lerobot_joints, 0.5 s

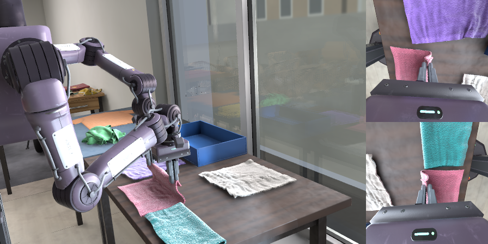R joints 6 -3 -25 103 -2 -109 -63, 436 -52 84, 1 0 -100, -100 0 -1, 4. L joints 92 35 -116 104 -66 -5 67, 437 147 83, 0 0 -100, 100 -1 0, 4. Torso joints 787. Base. Camera 6 -1051 544, 42 87 -25, 89 -45 -8
{"right_j1.pos": 5.7, "right_j2.pos": -3.1, "right_j3.pos": -24.7, "right_j4.pos": 103.2, "right_j5.pos": -1.7, "right_j6.pos": -109.2, "right_j7.pos": -63.3, "right_grip.pos": 3, "left_j1.pos": 91.7, "left_j2.pos": 35.3, "left_j3.pos": -115.6, "left_j4.pos": 103.7, "left_j5.pos": -65.5, "left_j6.pos": -4.7, "left_j7.pos": 66.8, "left_grip.pos": 4, "t1.pos": 787.1, "forward.pos": 0.0, "left.pos": 0.0, "turn_left.pos": 0.0}

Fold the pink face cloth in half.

{"right_j1.pos": -1.4, "right_j2.pos": 0.3, "right_j3.pos": -28.1, "right_j4.pos": 109.1, "right_j5.pos": -1.6, "right_j6.pos": -107.5, "right_j7.pos": -60.1, "right_grip.pos": 0, "left_j1.pos": 89.4, "left_j2.pos": 37.9, "left_j3.pos": -117.0, "left_j4.pos": 110.9, "left_j5.pos": -64.2, "left_j6.pos": -10.3, "left_j7.pos": 70.6, "left_grip.pos": 0, "t1.pos": 787.0, "forward.pos": 0.0, "left.pos": 0.1, "turn_left.pos": 0.0}
